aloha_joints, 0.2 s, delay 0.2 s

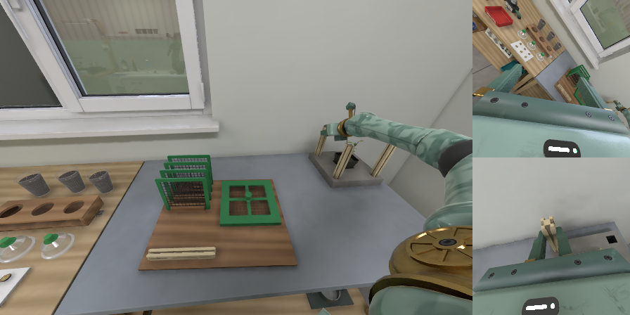R joints 47 88 -45 63 93 -28 -164, 519 -789 167, 72 -41 -56, -50 -87 0, 21. L joints 3 71 87 143 -111 123 17, 302 364 425, 84 -22 -50, 1 -91 42, 110. Torso joints 251. Base. Head -35 35. Camera 176 -50 522, 67 -46 -58, -57 -82 0
[0.059, 1.244, 1.527, 2.489, -1.946, 2.153, 0.297, 1.00, 0.815, 1.530, -0.794, 1.093, 1.617, -0.496, -2.861, 0.19, 0.251, 0.000, 0.000, 0.000, -0.603, 0.614]

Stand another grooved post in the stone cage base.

[0.059, 1.244, 1.526, 2.489, -1.946, 2.153, 0.297, 1.00, 0.819, 1.523, -0.789, 1.082, 1.632, -0.512, -2.876, 0.35, 0.251, 0.000, 0.000, 0.000, -0.602, 0.614]
